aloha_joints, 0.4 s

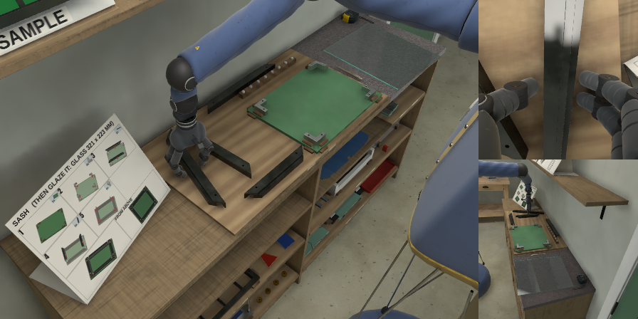R joints 91 7 -116 76 -65 6 97, 836 62 37, 0 0 -100, 45 89 0, 51, tips 0 -37 176, 15 36 178, -15 36 178. Torso joints 829. Base. Camera 162 823 1124, 37 -58 -73, -84 -54 0
[1.582, 0.130, -2.026, 1.325, -1.131, 0.112, 1.686, 0.33, 0.000, -0.037, 0.176, 0.015, 0.036, 0.178, -0.015, 0.036, 0.178, 0.829, 0.000, 0.000, 0.000]

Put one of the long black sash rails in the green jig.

[1.580, 0.132, -2.027, 1.330, -1.123, 0.106, 1.679, 0.29, 0.000, -0.034, 0.176, 0.015, 0.032, 0.178, -0.015, 0.032, 0.178, 0.829, 0.000, 0.000, 0.000]
